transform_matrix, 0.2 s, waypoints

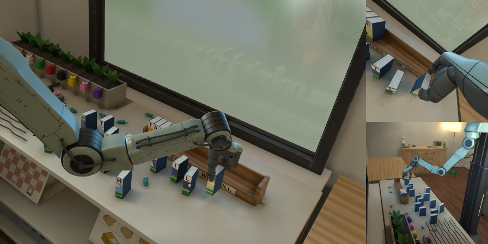R 606 -389 877, 0 0 -100, 100 -1 0, 32, tips 19 21 149, 20 92 150, 8 53 83, -14 48 74. Base. Camera -246 -746 1591, 73 44 -52, 57 -81 12
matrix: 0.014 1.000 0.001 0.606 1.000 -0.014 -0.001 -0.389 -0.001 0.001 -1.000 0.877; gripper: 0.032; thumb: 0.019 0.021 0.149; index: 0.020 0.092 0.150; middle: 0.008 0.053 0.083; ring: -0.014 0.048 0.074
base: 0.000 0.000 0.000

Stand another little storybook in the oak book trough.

matrix: 0.014 1.000 -0.002 0.615 1.000 -0.014 0.001 -0.368 0.001 -0.002 -1.000 0.921; gripper: 0.017; thumb: 0.021 0.044 0.145; index: 0.022 0.069 0.146; middle: 0.008 0.053 0.079; ring: -0.014 0.049 0.071
base: 0.000 0.000 -0.001
